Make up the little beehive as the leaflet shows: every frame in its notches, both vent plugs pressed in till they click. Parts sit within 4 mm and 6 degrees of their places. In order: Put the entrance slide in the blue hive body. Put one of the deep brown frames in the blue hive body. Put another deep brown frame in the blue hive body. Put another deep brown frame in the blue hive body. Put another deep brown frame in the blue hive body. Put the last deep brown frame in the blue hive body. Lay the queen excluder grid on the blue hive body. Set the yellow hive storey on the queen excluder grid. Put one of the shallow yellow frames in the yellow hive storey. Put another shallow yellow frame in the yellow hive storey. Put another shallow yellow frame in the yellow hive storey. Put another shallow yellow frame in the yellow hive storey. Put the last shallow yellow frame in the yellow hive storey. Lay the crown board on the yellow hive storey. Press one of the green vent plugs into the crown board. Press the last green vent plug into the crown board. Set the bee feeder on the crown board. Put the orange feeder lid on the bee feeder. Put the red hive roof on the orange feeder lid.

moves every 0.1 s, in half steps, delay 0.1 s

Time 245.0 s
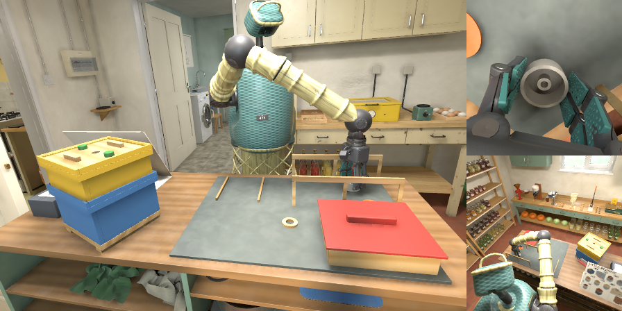C519 R606613472500600501469499595056e508491498

hold
hold
R494486499
R486468498
R478450496
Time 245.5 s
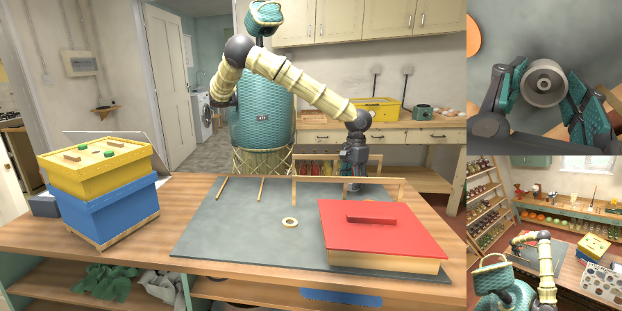C519 R606611472500600501469500595056e506489499

R469440496
R444438493e436462509
R418442490e413462510
R401448488503498499500e402464511
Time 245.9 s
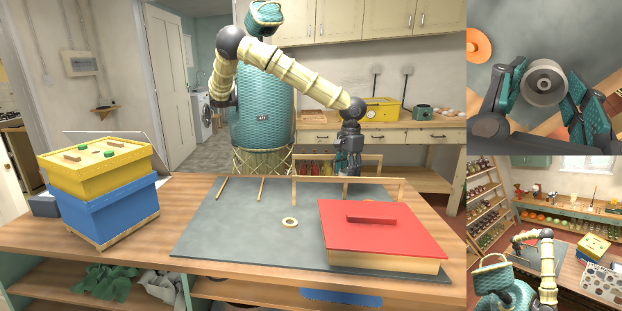C519 R596599471500600500469500595056e493480501

R397454488e403464513
R397460488502498501500e404470516
R396462486e402474520
R393464487e403478522
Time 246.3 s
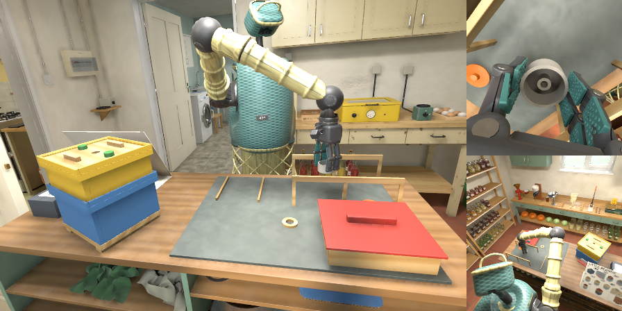C519 R574589468501600500467500595056e472473505

R392464486501498503500e403480527
R391464488e403482531
R395464488e407486533
R396464486500498500500e408488536
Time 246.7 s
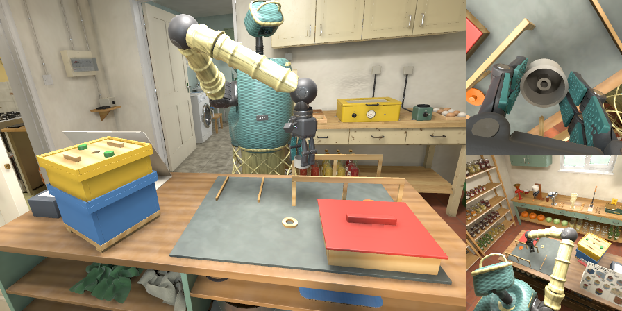C519 R551582465501600500467500594056e451470511

R396464486e410490539
R394464485e414494541
R394464485501498503500e416496542
R394462485e419500543
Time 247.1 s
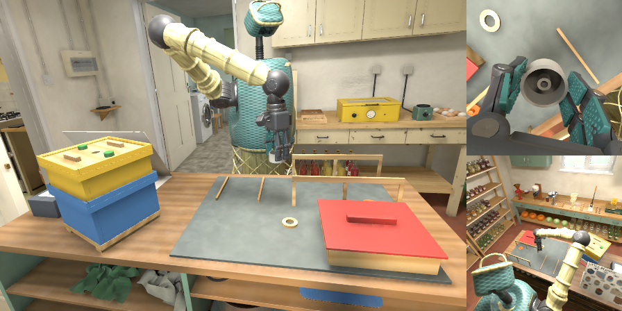C519 R529574462501600500466500594056e431468520

R396464486501498503500e423502545
R396464486e427502547
R394464485500498500500e428504548
R396464486e433506548
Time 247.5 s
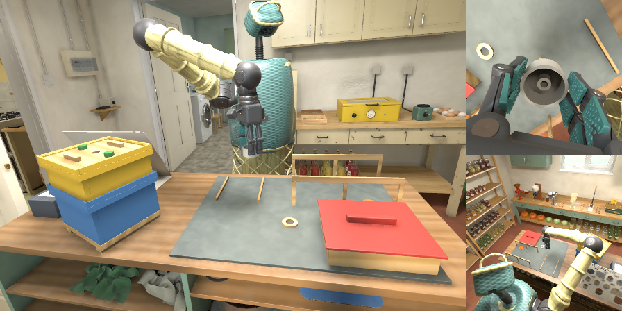C519 R506566459501600500464500593056e414469530

R396462486e437508548
R396464486501498503500e443510546
R396464486e445512545
R397462484499498502500e448512544
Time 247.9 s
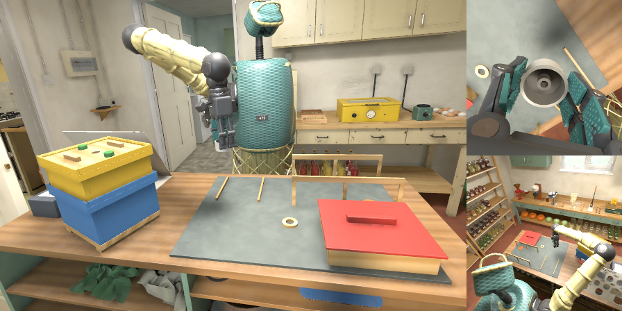C519 R484558455501600500463500593056e401471541

R397462484e452512544
R396464486501498503500e456512541
R394464485e460514538
R397464484500498500500
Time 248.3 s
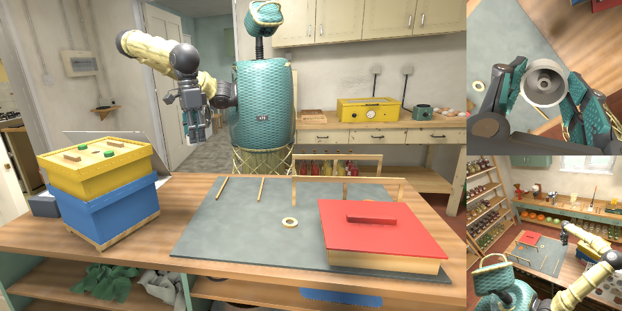C519 R461550452501600500461500592056e390474550

R399464485500498500500
R396462486
R396462486e474514527
R397464484499498502500e476516522
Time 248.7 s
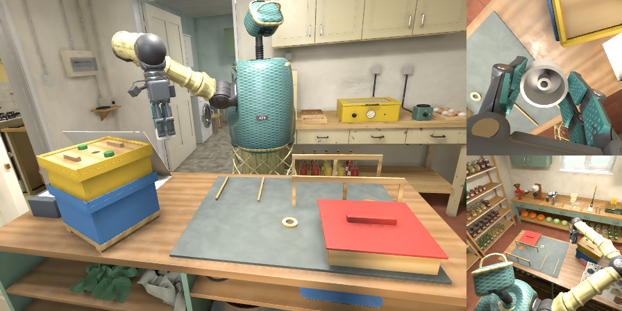C519 R438542449501600500461500592056e384477557

R395466483e482512520
R396466486501498503500e486510515
R395468488e485514513
R394474485499498502500
